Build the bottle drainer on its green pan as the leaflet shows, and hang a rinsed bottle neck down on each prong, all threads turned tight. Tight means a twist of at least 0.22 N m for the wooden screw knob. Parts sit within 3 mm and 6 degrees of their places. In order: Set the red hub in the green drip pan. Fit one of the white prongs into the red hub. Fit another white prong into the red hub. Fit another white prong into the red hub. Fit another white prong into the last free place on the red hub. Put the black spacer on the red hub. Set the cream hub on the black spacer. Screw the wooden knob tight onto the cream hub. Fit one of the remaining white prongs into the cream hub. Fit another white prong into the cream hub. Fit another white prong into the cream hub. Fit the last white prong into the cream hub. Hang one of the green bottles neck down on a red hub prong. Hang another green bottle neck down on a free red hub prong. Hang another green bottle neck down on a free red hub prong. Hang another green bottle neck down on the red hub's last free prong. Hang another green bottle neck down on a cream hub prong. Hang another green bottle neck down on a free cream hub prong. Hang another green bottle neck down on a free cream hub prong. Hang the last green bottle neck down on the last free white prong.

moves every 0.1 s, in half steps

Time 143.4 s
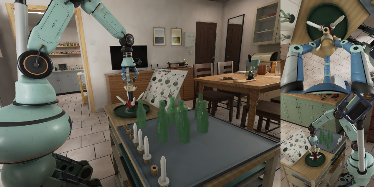C514 R482531479500600501411500455047t500468646i527515647m473516647e425419436

hold
Rt500504500i495498500m504498500
Rt500504500i495497500m504498500
Rt500504500i500499500m504498500
Rt500501500m504497500
Rt500502499i495497498m504498498
Rt500507497i488493495m509495496
Rt500509497i485492494m511494495
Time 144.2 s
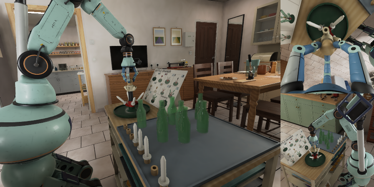C514 R481531479500600501411500455034t500475646i522513647m479512646e425419436

Ri487493494
R500500500499522498500i487493495
R500500500497566500500
R500500500498594501500m511494495
R500500500500602500500t500509497
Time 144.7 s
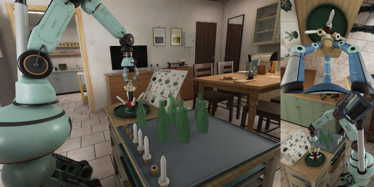C514 R482531479500600500400500506034t500475646i522513647m479512646e425419436

R500500500500602500500t500510496i485492493m513493494
R500500500500602500500t500511495i483491492m515492493
R500500500498604501500t500512495m515491492
R500500500498606501500i483490492
R500500500500604500500
